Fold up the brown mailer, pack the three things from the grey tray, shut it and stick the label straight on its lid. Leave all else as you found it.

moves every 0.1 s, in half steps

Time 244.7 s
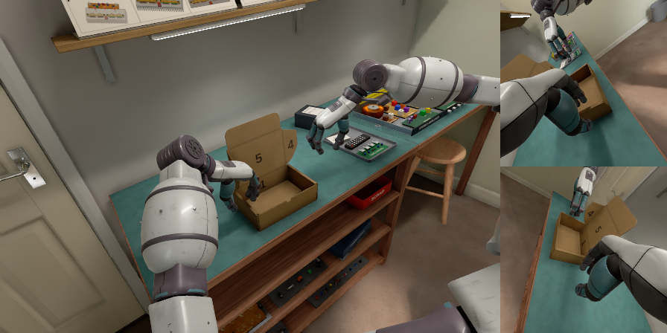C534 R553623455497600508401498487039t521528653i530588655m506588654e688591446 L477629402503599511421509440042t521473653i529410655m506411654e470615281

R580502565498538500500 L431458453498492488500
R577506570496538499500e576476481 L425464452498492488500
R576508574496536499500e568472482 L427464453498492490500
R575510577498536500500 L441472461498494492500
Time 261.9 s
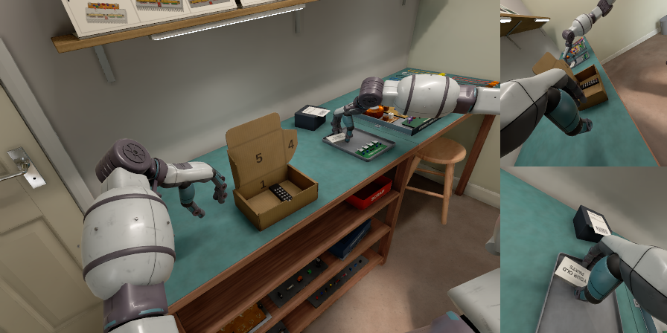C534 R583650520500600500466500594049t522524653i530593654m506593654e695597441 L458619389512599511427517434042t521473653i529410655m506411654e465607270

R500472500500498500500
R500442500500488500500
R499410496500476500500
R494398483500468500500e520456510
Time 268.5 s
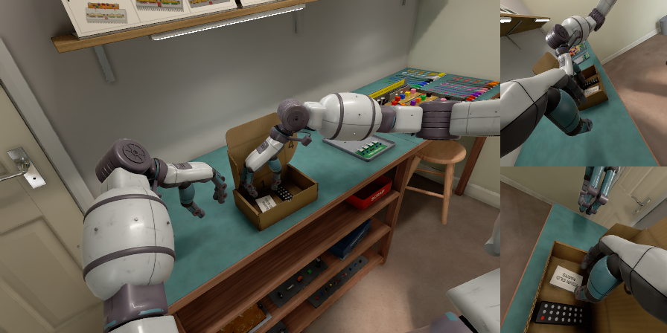C534 R494636425500600500403500476042t521527653i530590654m506589654e630602442 L458619389512599511427517434042t521473653i529410655m506411654e465607271

R568440533500530498500t500502500i500496500m500497500
R591468545500528500500t500502500i500497500m500497500
R600482549500526500500e604490518
R602494549500524498500t501511498i500493499m500496499e607490513
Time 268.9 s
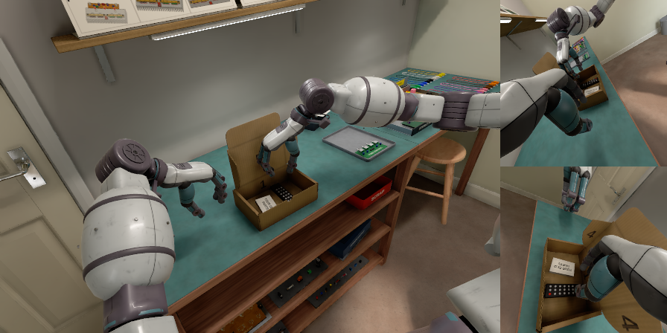C534 R508627432500600500400500494037t521529653i530586654m506586654e648599447 L458619389513599511427517434042t521473653i529410655m506411654e465607270

R600492549500524498500t500500501i500499500m500499500e606488507
R600494549500524498500t500504500i500498500m500499500e604490501
R602492551500526498500t499496501i500503501m500501501e604486498
R602494549500526498500e605484495
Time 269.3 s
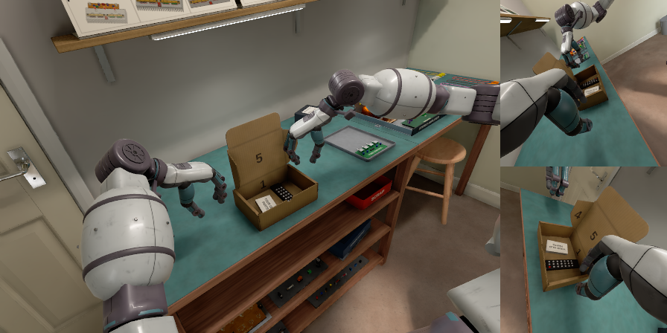C534 R532625444500600500401500515030t522533653i530583654m506584654e670596447 L458619388513599511427517434042t521473653i529410655m506411654e465607270

R600490551500526500500
R600494549500524498500
R598494552500524498500
R597500556500526498500
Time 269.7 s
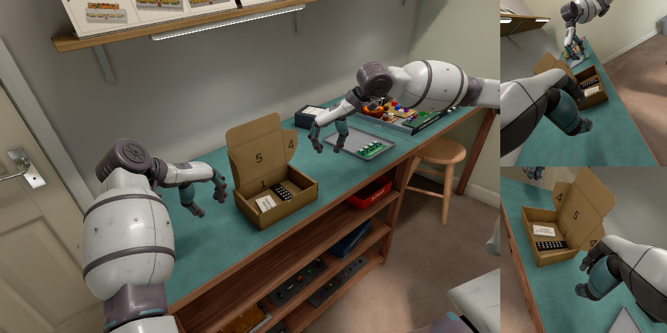C534 R553624455500600500406500533034t521531653i530585655m506585655e691592445 L458619389512599511427517434042t521473653i529410655m506411654e465607270

R594504561500526500500
R593508565500524500500e585466477
R593508565500524498500
R592506563500526498500
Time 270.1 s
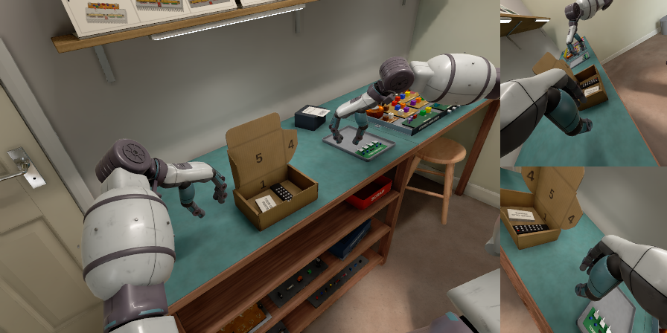C534 R573625469500600500413500550034t521531653i530585655m506585655e710586439 L458619389512599511427517434042t521473653i529410655m506411654e465607270

R592508563500526500500
R592508563500526500500
R592508563500526498500
R593506565502524498500
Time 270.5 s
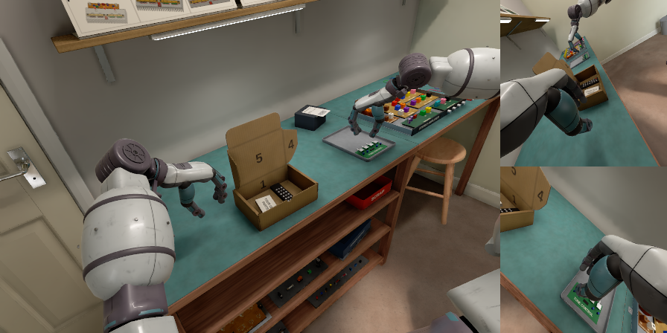C534 R593627482500600499424500565034t521531653i530585655m506585655e724580433 L458619389512599511427517434042t521473653i529410655m506411654e465607270

R593506565502524500500e553460471
R592506563500526500500e549458472
R590508561500526500500
R575508550500520500500
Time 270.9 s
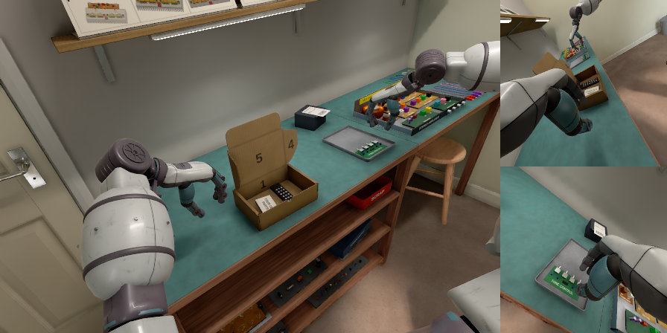C534 R610628494499600499436500577034t521531653i530585655m506585655e735572427 L458619389512599511427517434042t521473653i529410655m506411654e465607270

R557506540502516498500
R529502521
R509500506
R500498500500500500500
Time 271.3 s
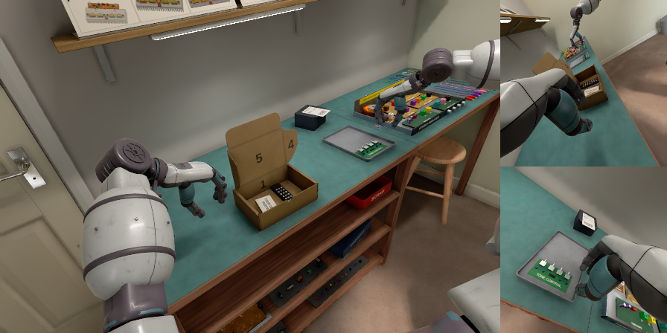C534 R620629501500600499443500582034t521531653i530585655m506585655e738570425 L458619389512599511427517434042t521473653i529410655m506411654e465607270

hold
hold
R483514497
R464528495
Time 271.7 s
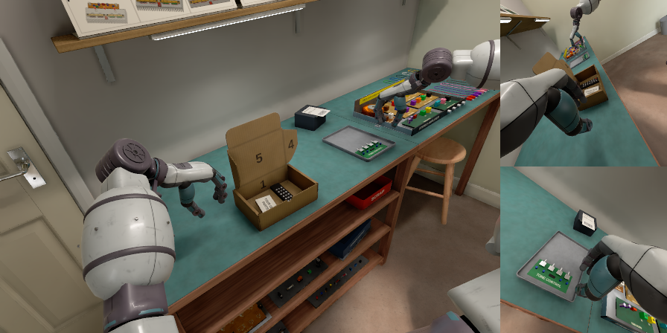C534 R619629501500600500443500582034t521531653i530585655m506585655e737570425 L458619389512599511427517434042t521473653i529410655m506411654e465607271

R445542493
R437552492
R445566491
R462572493
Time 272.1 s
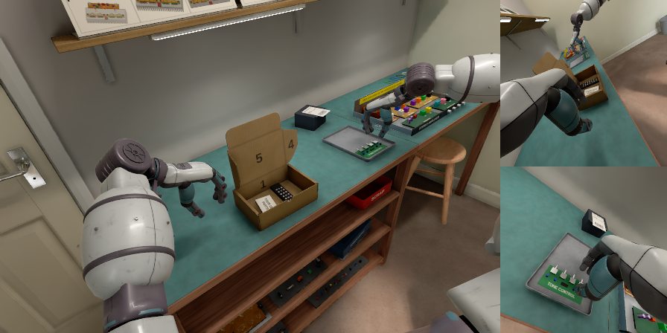C534 R607640499500600499443501582034t521531653i530585655m506585655e728580430 L458619389512599511427517434042t521473653i529410655m506411654e465607270

R483560497e483524506
R493540497
R500524500
R502518500
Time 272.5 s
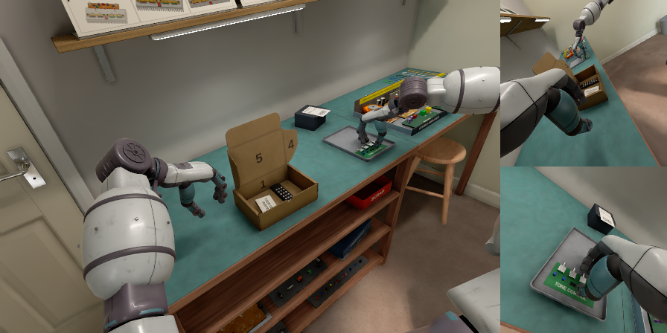C534 R605650498500600499443501582034t521531653i530585655m506585655e726584430 L458619389512599511427517434042t521473653i529410655m506411654e465607271

R502510500
R500504500500502500500
hold
hold
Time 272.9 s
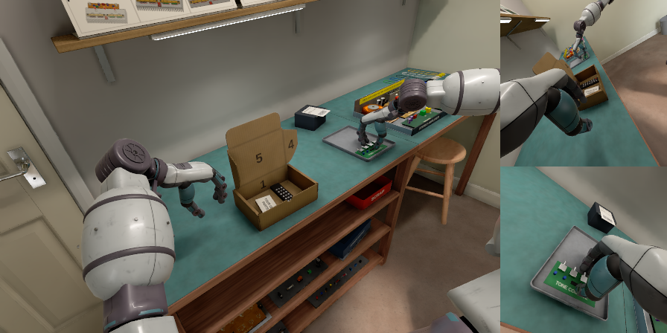C534 R605651498500600499444501583034t521531653i530585655m506585655e726585430 L458619388512599511427517434042t521473653i529410655m506411654e465607270

Rt500503500i500497500m500498500
Rt500506500i500494500m500495500
Rm500495500
Rt500506500i500494500m500495500
Rt501505500i500494500m500495500
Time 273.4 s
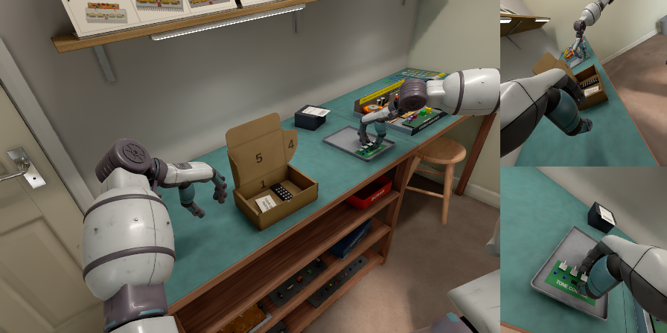C534 R605651498500600499444501583024t521535653i530579655m506580655e726585430 L458619388512599511427517434042t521473653i529410655m506411654e465607270

Rt501505500i500494500m500495500
Rt500506500i500494500m500495500
Rt500507500i500499500m500499500
R500504500t500508499i500500499
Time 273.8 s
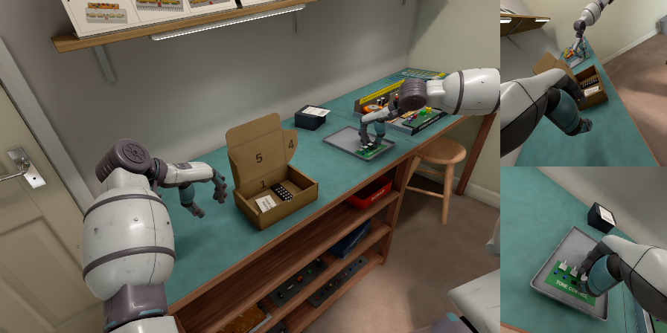C534 R605651498500600499444501583016t521538654i530575656m506576655e726585430 L458619388512599511427517434042t521473653i529410655m506411654e465607270

Rt500508499
Rt501508499
hold
Rt501505498i500496499m500497499
Rt501510497i500492498m500495498
Rt502516494i500488496m500493497
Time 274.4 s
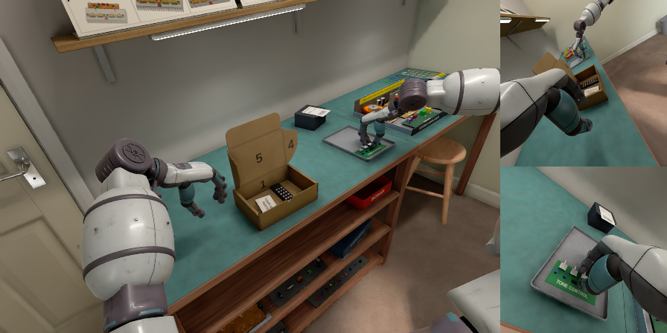C534 R605651498500600499444501583012t521543654i530575655m506576655e726585430 L458619388512599511427517434042t521473653i529410655m506411654e465607271

Rt502518494
Rm501493497
Ri499490497
hold
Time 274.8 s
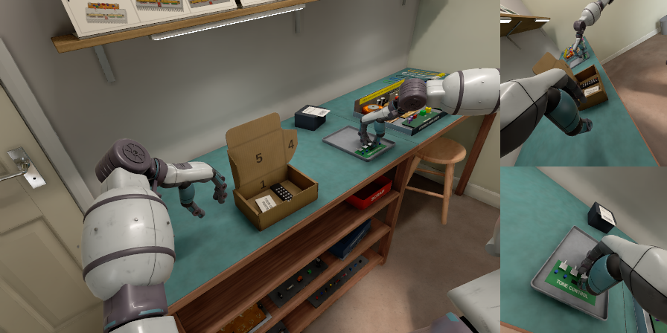C534 R605651498500600499444501583011t521543653i531574654m506576654e726585430 L458619388512599511427517434042t521473653i529410655m506411654e465607271

hold
hold
hold
R500498500
R500492500
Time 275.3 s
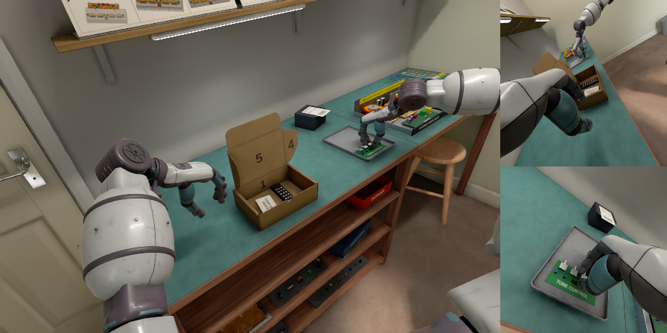C534 R605650498500600499444501583011t521543653i530574654m506575654e726585430 L458619389512599511427517434042t521473653i529410655m506411654e465607271

R500486502
R500474502
R500442500m500495499
R497410496502498500500
